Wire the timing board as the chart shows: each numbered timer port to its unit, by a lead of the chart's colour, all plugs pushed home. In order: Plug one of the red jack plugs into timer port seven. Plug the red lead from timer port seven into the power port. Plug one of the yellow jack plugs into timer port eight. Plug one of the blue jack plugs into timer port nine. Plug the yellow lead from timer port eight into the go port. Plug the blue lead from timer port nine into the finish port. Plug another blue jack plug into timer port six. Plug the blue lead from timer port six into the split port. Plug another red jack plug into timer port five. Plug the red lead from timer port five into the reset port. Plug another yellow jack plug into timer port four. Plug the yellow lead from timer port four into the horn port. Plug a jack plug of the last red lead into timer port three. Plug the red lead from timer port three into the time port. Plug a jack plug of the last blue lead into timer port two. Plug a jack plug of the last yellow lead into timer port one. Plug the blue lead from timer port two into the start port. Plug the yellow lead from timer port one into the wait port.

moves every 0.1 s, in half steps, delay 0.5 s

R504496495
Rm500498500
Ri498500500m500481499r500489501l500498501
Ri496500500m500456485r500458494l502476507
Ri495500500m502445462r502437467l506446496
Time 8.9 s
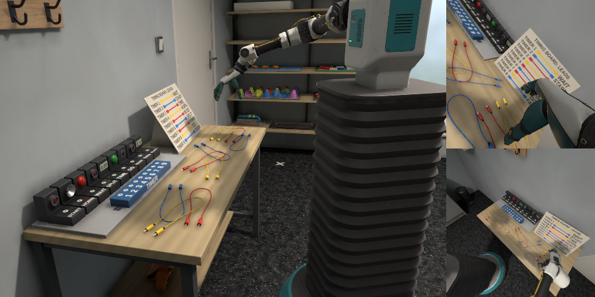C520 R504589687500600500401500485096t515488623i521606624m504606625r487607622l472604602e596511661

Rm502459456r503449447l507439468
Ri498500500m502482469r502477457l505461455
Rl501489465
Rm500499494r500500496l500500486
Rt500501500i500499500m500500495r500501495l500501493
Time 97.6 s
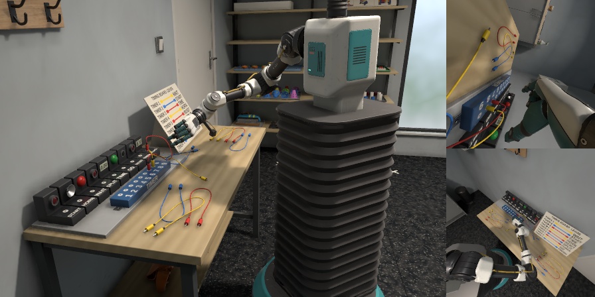C520 R446610584414543473527493404060t515496624i515598626m507544574r490540566l478539559e546566659

R503506520519472478500t500509500i500488500
R505506519519472478500t500508500i500489500
R503506518517472479500t500507498i501490498m500499499r500500499
R503506518517472479500t500502500i500497500m500499500r499500500
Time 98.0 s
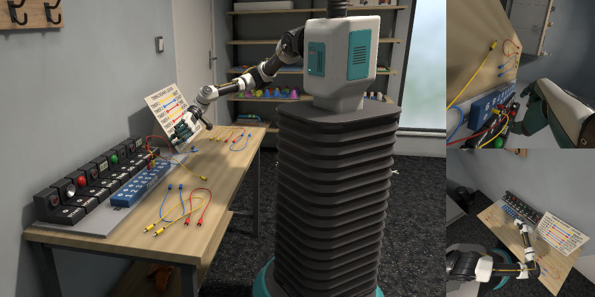C520 R447611587425556464543498410033t515515625i515581626m507544574r490540566l478539559e539560660

R503506518517472479500t501508498i501490498
R503506518517474482500t502519495i503480494m500500497r500501498l501501498
R503504513515478483500t500503499i500497499m499500500r501500500l501500500
R503502508511486489500t499493502i498510502
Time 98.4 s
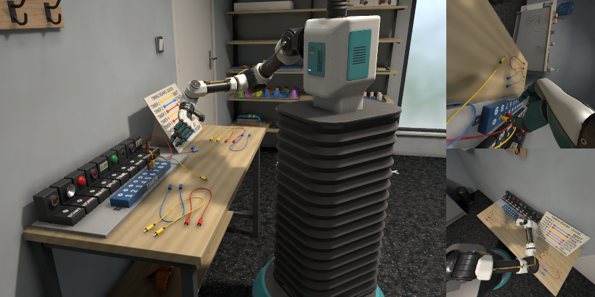C520 R448614591441569459559502419018t515524625i515569626m507544574r490540566l478539559e535563656

R505500504507490492500m500500502
hold
R503496500
hold
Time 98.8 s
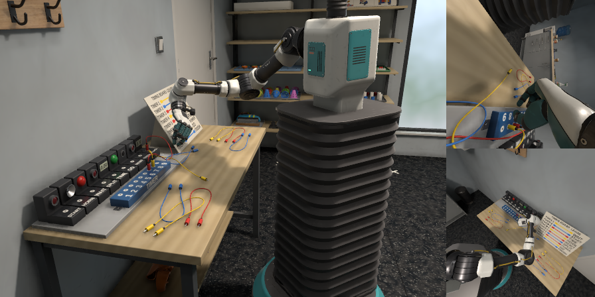C520 R449616596462582458575501434000t516538621i517553622m506543572r490540565l479539558e525569643

hold
hold
hold
R503496500
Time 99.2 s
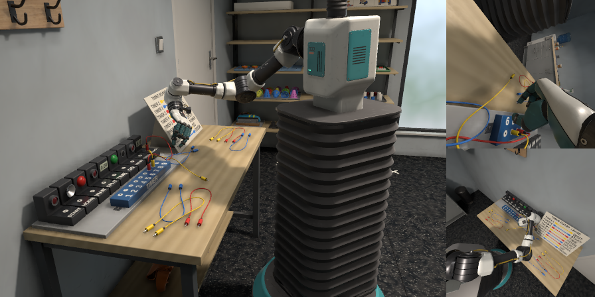C520 R450617596467584458578500437014t515527624i515567625m506543574r491540566l479539559e523570640

hold
R503498500
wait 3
B499498497
B495492490
B489484480
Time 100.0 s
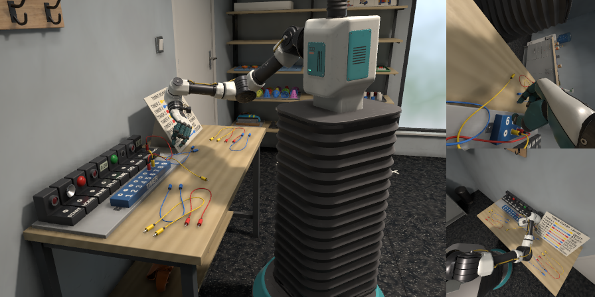C520 R450617597466585458578500437014t515526624i515567625m507543574r491540566l479539559e523570640

R503496508500500500500 B485477472
B482473466
R503496500 B480471463
B481472464
B484476469
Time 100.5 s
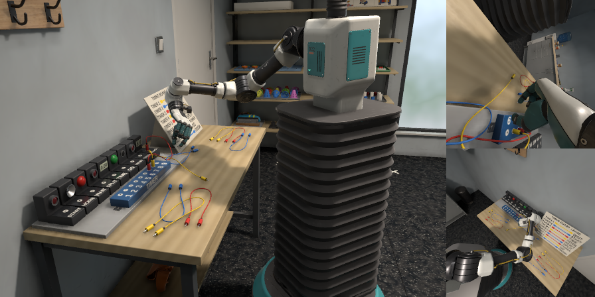C520 R450617601466585459577500436014t515526624i515567625m507543574r491540566l479539559e526570646

B488482477
B493490487
hold
hold
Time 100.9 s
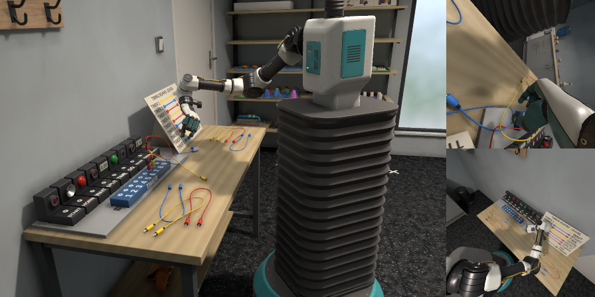C520 R458617631462585463570500428014t515526624i515567625m507543574r491540566l479539559e538570667

hold
hold
hold
hold
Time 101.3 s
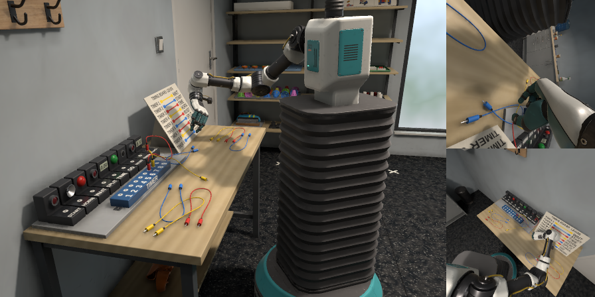C520 R465617646460585465565500424014t515526624i515567625m507543574r491540566l479539559e544570676

hold
hold
R503504498
R502514499
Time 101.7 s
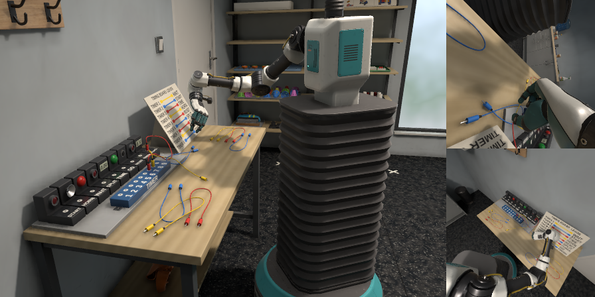C520 R464617646460585465565500424014t515526624i515567625m507543574r491540566l479539559e544570675

R502526499
R502534499
R503538498
R502534499
